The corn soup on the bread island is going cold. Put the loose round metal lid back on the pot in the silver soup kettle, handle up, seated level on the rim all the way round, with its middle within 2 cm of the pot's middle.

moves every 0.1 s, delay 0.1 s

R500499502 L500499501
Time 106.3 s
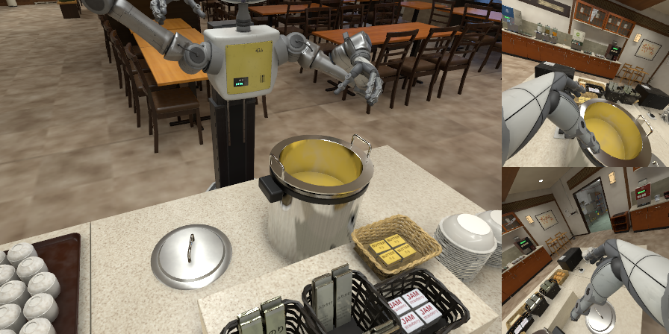C535 R448531491550552431421494439104t509490633i525612635m507613635r489613631e362528556 L578589488444561444436511576104t509510633i525388635m507387635r489387631e628621591

R499503501501498499500t501503501i500497501m500496500r500496500
R499509501504496498500t501507501i500493501m500493500r500493500
R497520498507494496500t502510500i500490500m500490500r500490500
R495531493509492494500t502511500i500490500m500489500r500489500 L499499501
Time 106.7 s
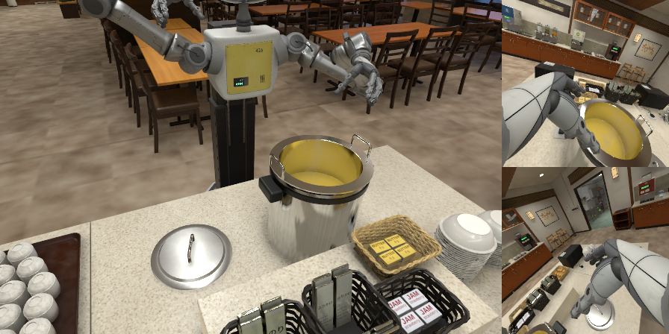C535 R448534491553554435423498436096t509495634i525607636m507608635r489608631e361530553 L579589489444561444436511576104t509510633i525388635m507387635r489387631e628621591

R494540487510492493500t502509499i500491499m500489500r500489500
R494546481509494494500t501509500i500491500m500489500r500489500
R495548478508496495500t502510500i500490500m500489500r500489500
R496547477507498496500t502510500i500490500m500489500r500489500e500561463
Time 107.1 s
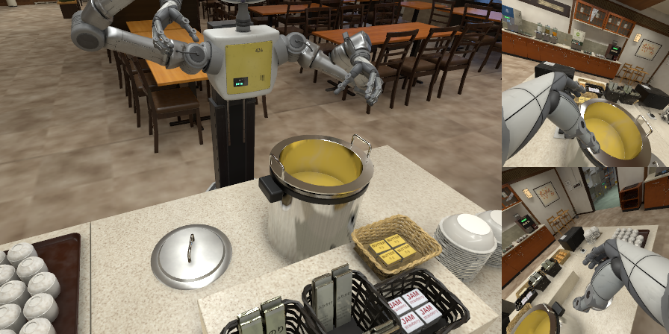C535 R446552484565556449431514429071t511507634i525594636m506594635r489594631e355553533 L578589488444562444436511576104t509510633i525388635m507387635r489387631e628621591

R496547477506500496500t502511500i500489500m500490500r500494500e497548486
R496546478506502497500t501504500i500496500m500495500r500495500
R495545477505503498500t500503500i500495500m500496500r500496500
R496545475505504498500t500499500i500499500m500499500
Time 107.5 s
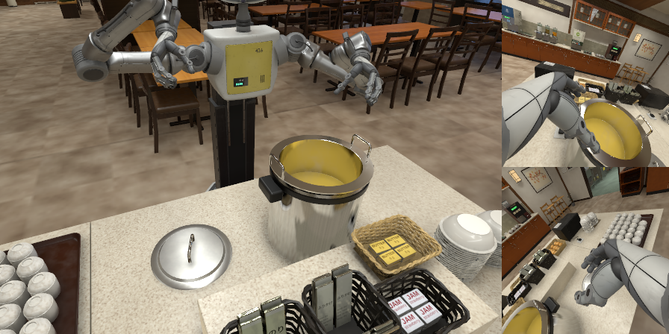C535 R445573474568557454432525431050t513517634i525584636m506583635r489585631e354577522 L578588489444561444436511576104t509510633i525388635m507387635r489387631e628621591

R497546474505505498500t500508499i500494499m500497499
R497546474504505499500t500501500i500499500m500499500
R496545475504505499500t500502500i500498500
R496544476505506499500i500502501
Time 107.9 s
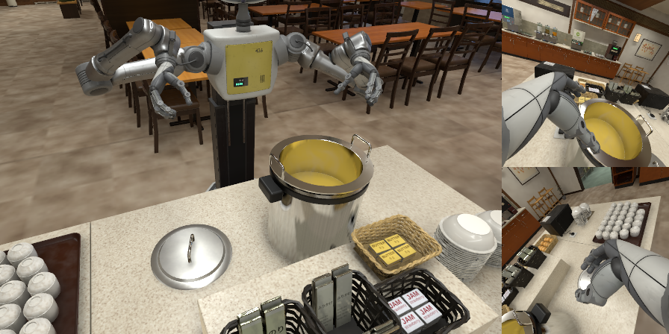C535 R444593462567559454429532437044t514521633i525581635m506581635r489582631e354591521 L578589488444562444436511576104t509510633i525388635m507387635r489387631e628621591

R497545476505507500500i500501500m500501500e505520494
R497546475505507500500e510522491
R498545475505508500500e510522490
R497545476505508501500e511522490
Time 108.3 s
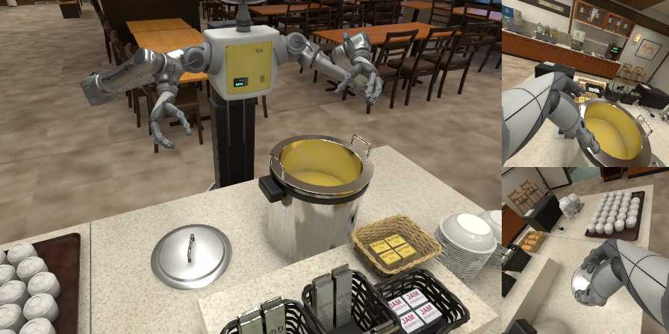C535 R443614451563562453424537447046t514520634i525582635m506582635r489582631e356601520 L578589488445562444436511576104t509510633i525388635m507387635r489387631e628621591

R498546477506509501500e514524488
R498546478507509501500e516525487
R499546479507509501500e518526487
R499547479507510502500
